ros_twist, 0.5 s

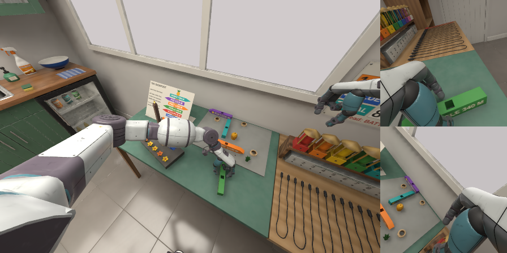R 593 -395 441, 0 0 -100, 99 14 0, 28, tips 22 24 153, 22 91 155, 9 54 92. L 480 -96 44, -29 1 -96, 6 100 -1, 25, tips 22 -26 153, 22 -90 155, 9 -54 93. Base. Head 12 46. Camera 134 18 750, 68 15 -71, 22 -98 0

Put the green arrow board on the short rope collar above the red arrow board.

right_twist: {linear: {x: 0.000, y: 0.000, z: 0.000}, angular: {x: 0.00, y: 0.00, z: 0.00}}
right_gripper: {position: 0.028}
right_thumb: {thumb_x: 0.000, thumb_y: 0.000, thumb_z: 0.000}
right_index: {index_x: 0.000, index_y: 0.000, index_z: 0.000}
right_middle: {middle_x: 0.000, middle_y: 0.000, middle_z: 0.000}
left_twist: {linear: {x: -0.002, y: 0.001, z: -0.011}, angular: {x: 0.00, y: 0.00, z: 0.00}}
left_gripper: {position: 0.026}
left_thumb: {thumb_x: 0.000, thumb_y: 0.000, thumb_z: 0.000}
left_index: {index_x: 0.000, index_y: 0.000, index_z: 0.000}
left_middle: {middle_x: 0.000, middle_y: 0.000, middle_z: 0.000}
cmd_vel: {linear: {x: 0.000, y: 0.000}, angular: {z: 0.000}}
head: {pan: 0.00, tilt: 0.00}
